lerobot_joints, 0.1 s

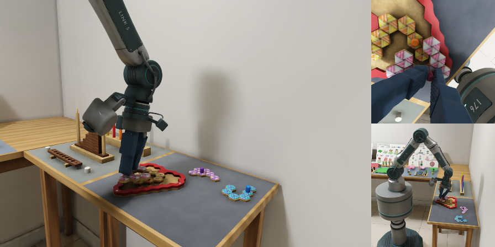R joints 19 31 116 -3 46 -112, 429 -143 54, -23 4 -97, -97 -10 22, 10. Torso joints 135. Camera -40 -505 307, 90 39 -21, 40 -91 5
{"j1.pos": 18.6, "j2.pos": 30.8, "j3.pos": 116.3, "j4.pos": -2.8, "j5.pos": 46.0, "j6.pos": -111.8, "grip.pos": 11, "t1.pos": 135.3}

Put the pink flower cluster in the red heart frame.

{"j1.pos": 18.4, "j2.pos": 31.7, "j3.pos": 116.7, "j4.pos": -3.1, "j5.pos": 44.7, "j6.pos": -111.5, "grip.pos": 0, "t1.pos": 135.3}
